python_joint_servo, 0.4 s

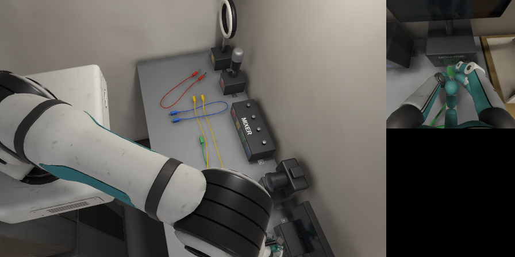R joints 38 81 99 -38 -48 146, 560 -248 47, 75 -1 -67, -56 -55 -62, 19, tips 0 16 124, 17 -6 147, 12 11 144, 13 -16 93, -12 -7 145. Torso joints 956. Base. Camera 291 -268 936, 11 49 -87, 97 -23 0
arm.servo_j([0.667, 1.416, 1.720, -0.658, -0.840, 2.555])
arm.gripper.move(0.019)
arm.move_thumb(0.000, 0.016, 0.124)
arm.move_index(0.017, -0.006, 0.147)
arm.move_middle(0.012, 0.011, 0.144)
arm.move_ring(0.013, -0.016, 0.093)
arm.move_little(-0.012, -0.007, 0.145)
torso.move(0.956)
base.move(0.000, 0.000, 0.000)

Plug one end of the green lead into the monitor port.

arm.servo_j([0.641, 1.415, 1.719, -0.599, -0.837, 2.494])
arm.gripper.move(0.004)
arm.move_thumb(0.000, 0.019, 0.121)
arm.move_middle(-0.003, -0.003, 0.132)
arm.move_ring(0.013, -0.017, 0.093)
arm.move_little(0.006, 0.004, 0.131)
